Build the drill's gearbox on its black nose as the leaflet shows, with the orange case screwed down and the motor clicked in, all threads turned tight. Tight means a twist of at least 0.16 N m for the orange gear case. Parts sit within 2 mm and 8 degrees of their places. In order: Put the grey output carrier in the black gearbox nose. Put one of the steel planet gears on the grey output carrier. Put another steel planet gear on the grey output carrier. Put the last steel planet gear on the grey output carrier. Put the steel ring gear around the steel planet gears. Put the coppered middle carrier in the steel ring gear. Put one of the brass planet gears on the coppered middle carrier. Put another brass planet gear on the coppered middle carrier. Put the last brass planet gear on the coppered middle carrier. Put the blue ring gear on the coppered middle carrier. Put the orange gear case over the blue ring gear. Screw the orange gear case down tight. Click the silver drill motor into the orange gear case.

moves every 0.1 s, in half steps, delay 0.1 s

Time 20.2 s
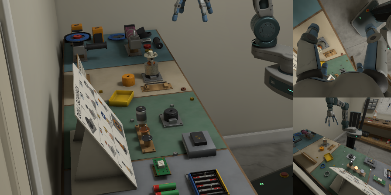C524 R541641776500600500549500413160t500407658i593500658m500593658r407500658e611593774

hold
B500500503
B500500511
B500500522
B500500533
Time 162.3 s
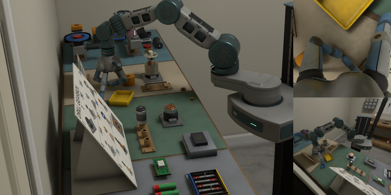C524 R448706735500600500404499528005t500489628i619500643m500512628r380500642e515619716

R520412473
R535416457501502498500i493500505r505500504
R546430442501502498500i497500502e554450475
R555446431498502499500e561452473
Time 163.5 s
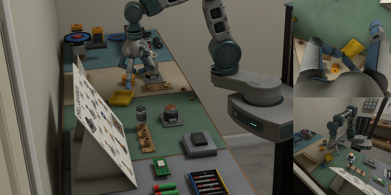C524 R481679694499600501405499532005t500489628i604500653m500512628r388500648e549595700

R567494416498502499500
R567496416499502497500
R565498415499502497500
R562500416499502497500
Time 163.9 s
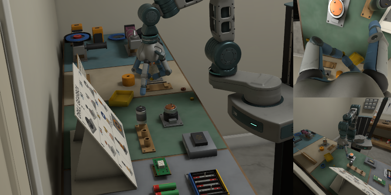C524 R496678677499600500406499534005t500489628i602500654m500512628r388500648e561593697

R561500420499502497500e522500504
R555506431
R545514446500502500500
R528522463
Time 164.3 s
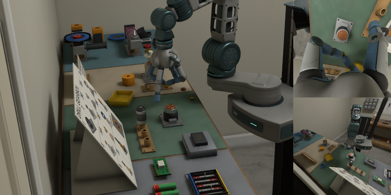C524 R507679663500600500406500535005t500489628i602500654m500512628r388500648e567593697

R512526483
R503524497
R500514500
R500506500
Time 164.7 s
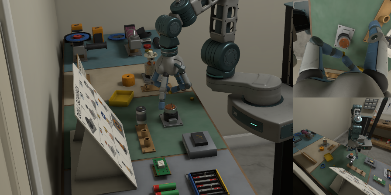C524 R511684658499600501407499536005t500489628i602500654m500512628r388500648e566593697

hold
hold
hold
R502516501
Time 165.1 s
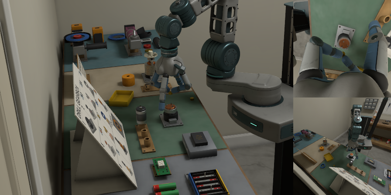C524 R511684658500600500407499536005t500489628i602500654m500512628r388500648e566593696

R501532503498500499500
R501538503
R502532501
R502522501
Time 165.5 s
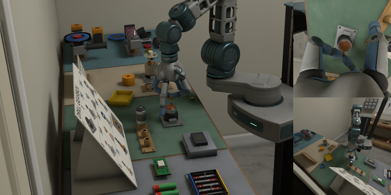C524 R511691658500600500407500536005t500489628i602500654m500512628r388500648e564593695

R500514500
R500510500
R500510500
R500510500
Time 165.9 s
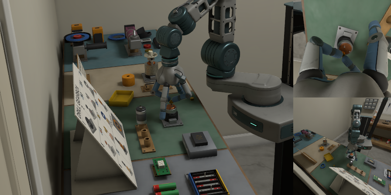C524 R511694658500600500407500536005t500489627i602500654m500512628r388500648e563593694

R500510500
R500506500
hold
hold
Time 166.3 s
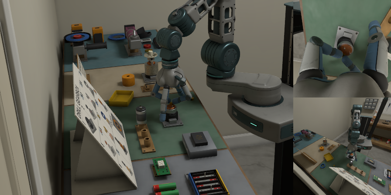C524 R511695658500600500407500536005t500488628i602500654m500512628r388500648e562593693

Rt500501499m500498498
Rt500500501m500500499
Rt500498500m500502500
Rt500495500m500505500
Rt500493499i506500496m500506500r497500497
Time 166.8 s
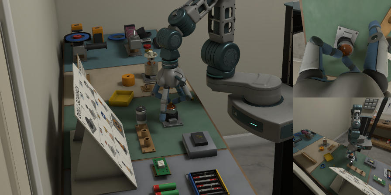C524 R511695658500600500407500536005t500488628i602500654m500513627r388500648e562593693

Rt500495500i514500491r493500494
Ri514500491r491500492
Ri515500489r492500493
R500492500i511500492r494500495
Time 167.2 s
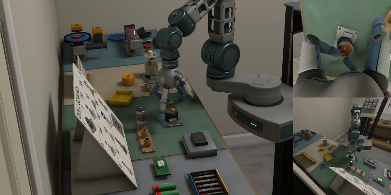C524 R511696658500600500407500536017t500482627i612500648m500518627r382500644e562593693

R500476500
R512466507501498498500i504500496r498500498
R532462518501494498500i502500498
R555468531500490500500e555508558
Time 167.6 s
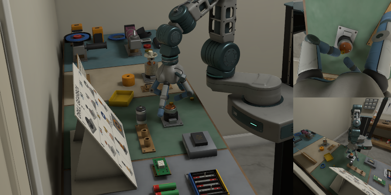C524 R512691659500600500406500535018t500482628i623500639m500518627r377500639e565593695

R574482542500486500500e561510578
R578492554500486500500e562510582
R572498566501486498500e566508577
R557500578501486498500e567504561
